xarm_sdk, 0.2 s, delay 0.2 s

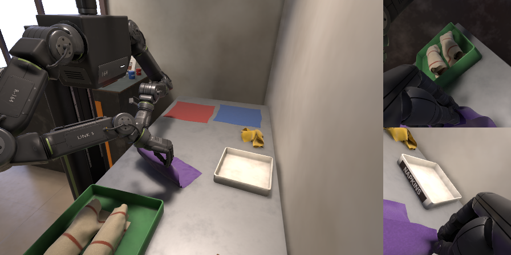R 391 -165 927, 19 8 -98, 91 37 21, 0, tips 14 31 104, 19 39 104, 4 32 102, -10 38 103, -23 40 92. L 230 -63 927, 1 -14 -99, -9 99 -14, 0, tips 12 -36 106, 18 -46 107, 5 -45 108, -11 -38 102, -23 -40 92. Base. Camera 613 -721 1383, -21 85 -48, 97 26 3
right.set_servo_cartesian([391.0, -164.6, 927.0, 168.0, 0.0, 112.0])
right.set_gripper_position(0)
right.move_thumb(14.1, 31.4, 103.8)
right.move_index(18.5, 38.7, 104.3)
right.move_middle(4.3, 32.0, 101.7)
right.move_ring(-10.4, 37.6, 102.6)
right.move_little(-23.1, 40.0, 91.8)
left.set_servo_cartesian([230.5, -62.6, 926.8, -172.0, 0.1, -175.0])
left.set_gripper_position(0)
left.move_thumb(12.2, -35.7, 105.5)
left.move_index(18.2, -45.7, 106.5)
left.move_middle(4.8, -44.6, 107.6)
left.move_ring(-10.7, -38.0, 102.1)
left.move_little(-22.8, -39.9, 91.8)
base.move(0.0, 0.0, 0.0)

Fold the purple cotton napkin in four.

right.set_servo_cartesian([391.1, -161.7, 925.5, 168.0, -0.1, 111.0])
right.move_thumb(15.2, 52.8, 94.0)
right.move_index(15.6, 26.4, 98.3)
right.move_middle(4.6, 32.0, 101.1)
left.set_servo_cartesian([228.8, -61.1, 925.3, -173.4, 0.1, -174.5])
left.move_thumb(16.2, -64.7, 92.3)
left.move_index(16.1, -27.7, 98.9)
left.move_middle(4.3, -32.2, 101.1)
left.move_ring(-10.6, -37.9, 102.0)
left.move_little(-22.6, -40.4, 91.8)
base.move(0.0, -0.1, 0.0)
